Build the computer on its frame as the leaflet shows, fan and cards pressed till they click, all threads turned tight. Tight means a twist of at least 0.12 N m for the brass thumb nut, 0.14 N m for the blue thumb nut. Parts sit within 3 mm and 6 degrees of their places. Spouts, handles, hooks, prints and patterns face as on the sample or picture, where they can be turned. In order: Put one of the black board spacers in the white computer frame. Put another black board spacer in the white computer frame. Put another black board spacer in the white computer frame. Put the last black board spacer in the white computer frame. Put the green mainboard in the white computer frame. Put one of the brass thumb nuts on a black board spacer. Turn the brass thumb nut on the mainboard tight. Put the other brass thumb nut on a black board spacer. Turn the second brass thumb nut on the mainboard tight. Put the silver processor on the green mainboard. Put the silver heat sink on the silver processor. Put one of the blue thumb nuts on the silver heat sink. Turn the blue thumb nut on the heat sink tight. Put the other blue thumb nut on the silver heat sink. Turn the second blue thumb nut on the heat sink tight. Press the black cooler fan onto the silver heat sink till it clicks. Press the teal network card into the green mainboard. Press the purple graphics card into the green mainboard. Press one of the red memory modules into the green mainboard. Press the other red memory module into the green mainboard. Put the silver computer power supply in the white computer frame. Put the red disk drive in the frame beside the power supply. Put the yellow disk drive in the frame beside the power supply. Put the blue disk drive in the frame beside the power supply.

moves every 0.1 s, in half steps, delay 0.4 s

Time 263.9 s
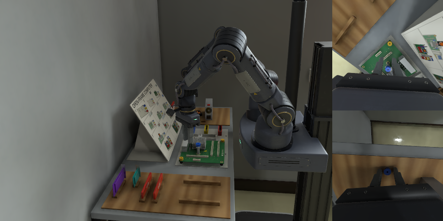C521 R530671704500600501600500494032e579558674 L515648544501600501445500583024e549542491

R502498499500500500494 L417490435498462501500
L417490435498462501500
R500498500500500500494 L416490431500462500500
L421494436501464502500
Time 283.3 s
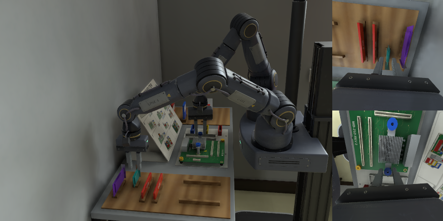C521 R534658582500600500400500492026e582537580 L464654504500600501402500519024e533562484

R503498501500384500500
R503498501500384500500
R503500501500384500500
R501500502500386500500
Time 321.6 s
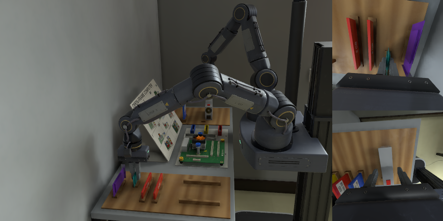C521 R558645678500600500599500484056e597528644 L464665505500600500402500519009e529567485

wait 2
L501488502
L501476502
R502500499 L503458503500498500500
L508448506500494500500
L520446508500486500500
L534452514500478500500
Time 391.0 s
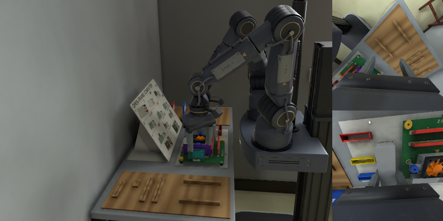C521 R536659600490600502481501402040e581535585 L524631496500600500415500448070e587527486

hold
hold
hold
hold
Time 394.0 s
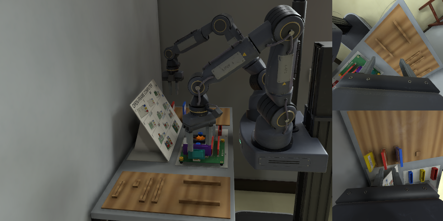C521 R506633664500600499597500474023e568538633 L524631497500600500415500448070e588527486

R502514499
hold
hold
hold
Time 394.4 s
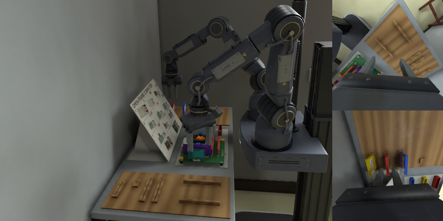C521 R505640667500600500598500481023e564541635 L524631496500600500415500448070e588527487

hold
hold
R501498497
hold
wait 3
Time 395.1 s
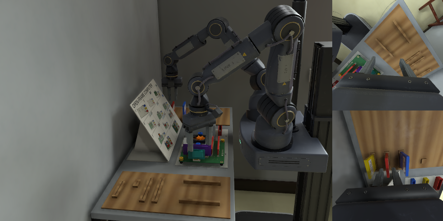C521 R505642667500600500598500480023e564542635 L524631496500600500415500448070e588527486

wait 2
R500508500
R500518500497502499500
R500532500
R500538500e478518497
R502536499e482516496
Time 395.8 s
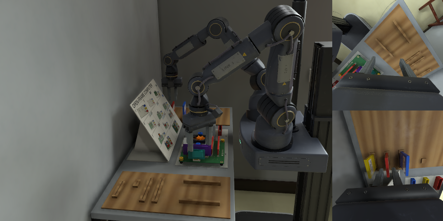C521 R505642666500600500598500480023e564542635 L524631496500600500415500448070e588527486

R502526499
R502516499
R502508499
R502504499
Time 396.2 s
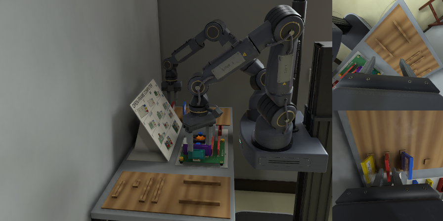C521 R504649666500600499598499479023e561545635 L524631497500600500415500448070e588527486

hold
hold
R503498501500500500477
hold
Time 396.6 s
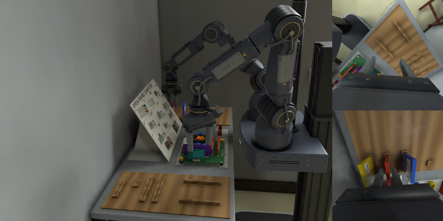C521 R504652666500600499598499479023e559547635 L524631496500600500415500448070e588527487

hold
R502498499
hold
hold
hold
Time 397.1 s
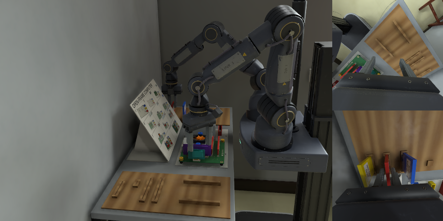C521 R504653666501600499598499479012e559547636 L524631496500600500415500448070e588527487

hold
R502488499
R502474499
R502450499
R504430499
R510416492
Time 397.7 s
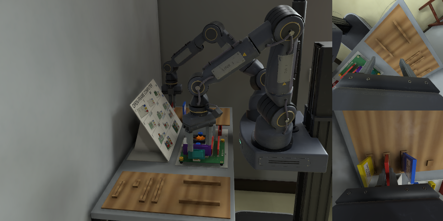C521 R504653666501600499598499479008e559547636 L524631496500600500415500448070e588527487

R516414486
R526422477
R537436471e551462481
R548450461500500500500
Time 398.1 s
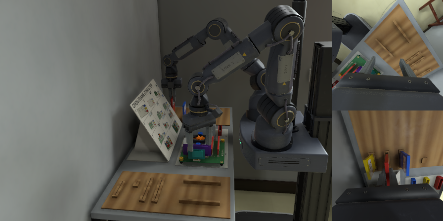C521 R505641666500600499598500479008e563543635 L524631496500600500415500448070e588527487

R557460449
R568476439
R576490432
R583502428
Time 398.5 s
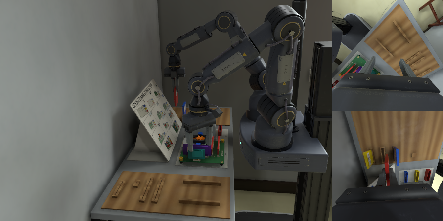C521 R510626661500600499598500479008e573535632 L524631496500600500415500448070e588527486

R583510428500498500500
R583516428
R583520428
R581520428
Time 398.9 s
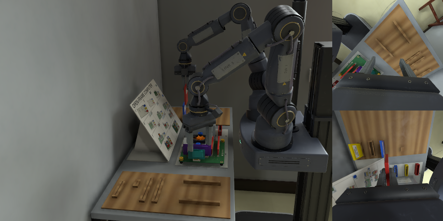C521 R525622648500600500598500479008e589527630 L524631496500600500415500448070e588527486

R581522428
R580524431
R576528432
R564532445
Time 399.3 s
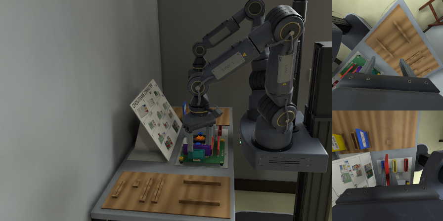C521 R542626633500600500598500480008e605523633 L524631496500600500415500448070e587527486

R547534459
R530538475e483494474
R515542487
R505536496
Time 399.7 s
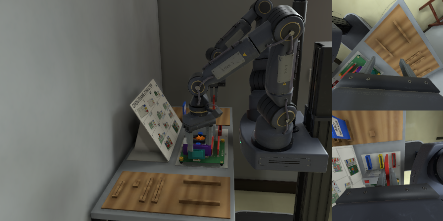C521 R557632618500600500598500480008e615524638 L524631496500600500415500448070e587527486

R503532501
R503520501
R503512501
hold
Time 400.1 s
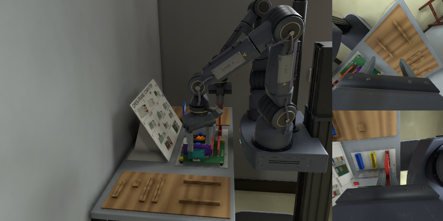C521 R563640614500600500598500480008e612523634 L524631496500600500415500448070e587527486

R500500500
hold
hold
hold
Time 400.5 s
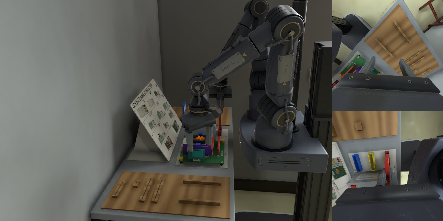C521 R563644614500600500598500480008e607523629 L524631496500600500415500448070e587527486

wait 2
R503508501
R503518501501498502500
R503526501
R503528501
R503528501498500501500
R501524502
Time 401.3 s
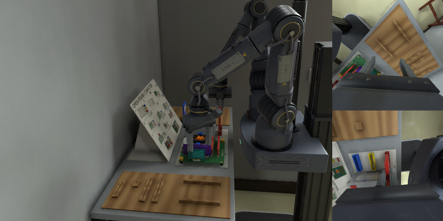C521 R563645614500600500598500480008e606523629 L524631496500600500415500448070e587527486

R500516500
R500510500
hold
hold
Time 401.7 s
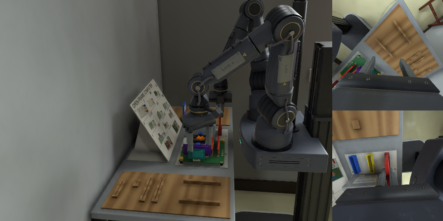C521 R563651614499600500598501481008e599523624 L524631496500600500415500448070e587527486

R502500499500500500511
hold
hold
hold
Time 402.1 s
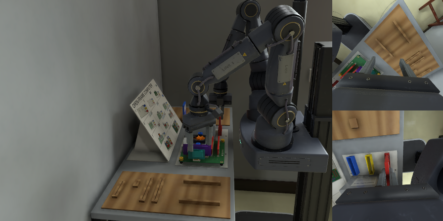C521 R563653614500600499598500481008e596524623 L524631496500600500415500448070e587527486

hold
R503498501
hold
hold
hold
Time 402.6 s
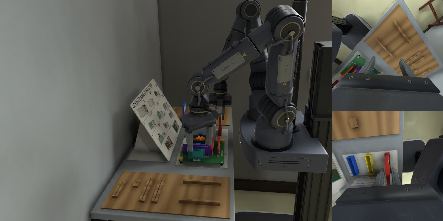C521 R563653614500600499598500481019e596524623 L524631496500600500415500448070e587527486

hold
hold
R503488501
R503476501
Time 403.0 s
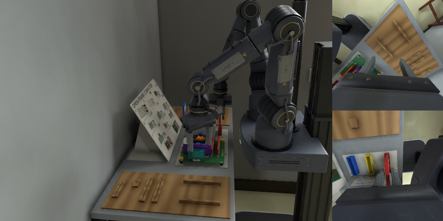C521 R563653614500600499598500481019e596524623 L524631496500600500415500448070e587527486

R501460502
R497448503
R491444510
R479448518500500500504
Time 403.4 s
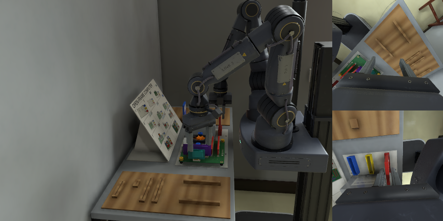C521 R563651614500600499598500481019e597524624 L524631496500600500415500448070e587527486

R460452532
R441454545
R426458557e477498487
R419466561e458498474
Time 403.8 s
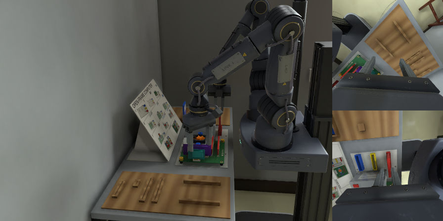C521 R561641615500600499598500481019e608523631 L524631496500600500415500448070e587527486

R416472564
R414476565503500501500
R416480564
R416480564
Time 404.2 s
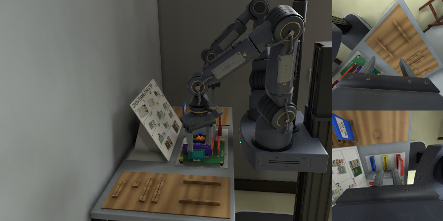C521 R548632625500600499598500481023e609523633 L524631496500600500415500448070e587527486

R416480564
R414480565
R413484567e420532500
R414488565e419540504
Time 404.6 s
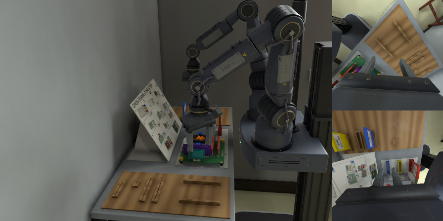C521 R530627638500600500598500481023e596524629 L524631496500600500415500448070e587527486

R414494565e417548511
R416502564
R424514557
R436524549
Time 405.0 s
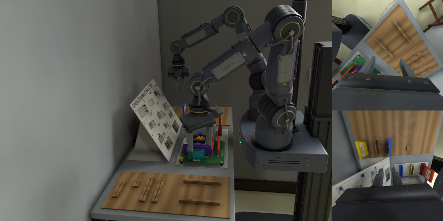C521 R512624652500600500598500481023e581530629 L524631496500600500415500448070e588527486

R451534537
R468540525
R482548515
R492550507
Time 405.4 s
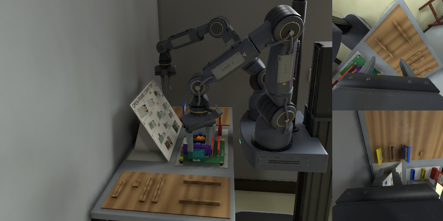C521 R495625664500600500598500481023e564541632 L524631496500600500415500448070e588527487

R499546503
R500534500
R502520499
R502512499
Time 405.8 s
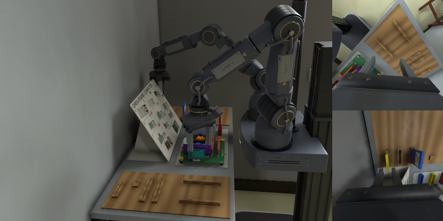C521 R488635669500600500598500481023e556550636 L524631496500600500415500448070e588527487

hold
hold
hold
hold
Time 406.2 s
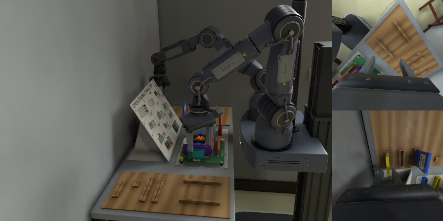C521 R488641669499600500598500481023e554553637 L524631496500600500415500448070e588527487

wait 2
R503508501500502500500
R504518501
R504532501
R503538501
R503538501502500499500e484520495
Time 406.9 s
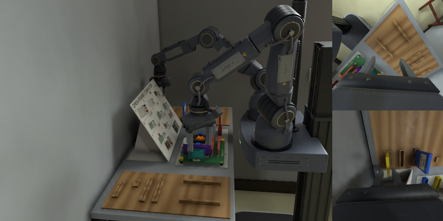C521 R488642669499600500598501481023e553553637 L524631496500600500415500448070e588527486

R502528499
R502516499500500500500
R503508501
hold
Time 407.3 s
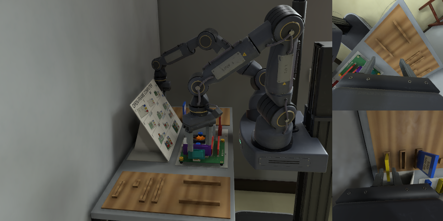C521 R488649669500600500598500480023e552555637 L524631496500600500415500448070e588527486

R502500499
R502500499500500500477
hold
hold
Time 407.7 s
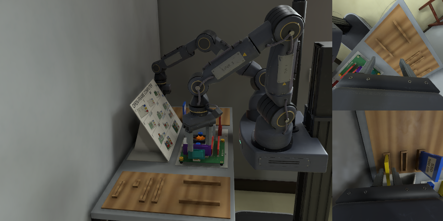C521 R488652670500600500598500480023e550557637 L524631496500600500415500448070e588527487

hold
hold
hold
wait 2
R502488499
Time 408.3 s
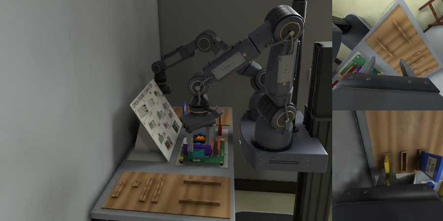C521 R488653669500600500598500480009e550557637 L524631496500600500415500448070e588527487

R502472499
R502448499
R502428499
R506408498
R511396496
R519390494e533460487
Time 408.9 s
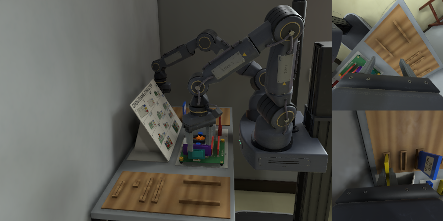C521 R489649669500600500598500480008e551556637 L524631496500600500415500448070e588527487

R524398490
R533412485
R540428482
R547448478
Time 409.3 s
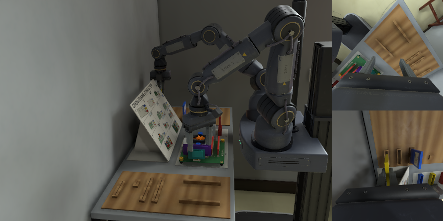C521 R490630669500600500598500480008e556549636 L524631496500600500415500448070e588527487

R551468476
R559488474
R569502468
R581514458
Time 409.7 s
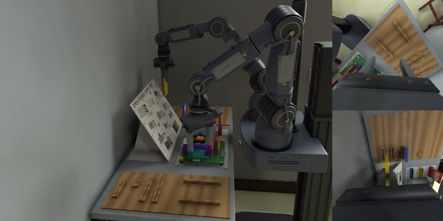C521 R497613666500600500598500480008e565540633 L524631496500600500415500448070e588527487

R586522450e575464492
R587526439
R585526431
R576524424
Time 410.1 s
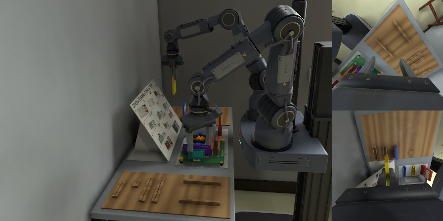C521 R509611660500600500598500480008e578532632 L524631496500600500415500448070e588527487

R569526418
R562526414
R555528414
R550536418
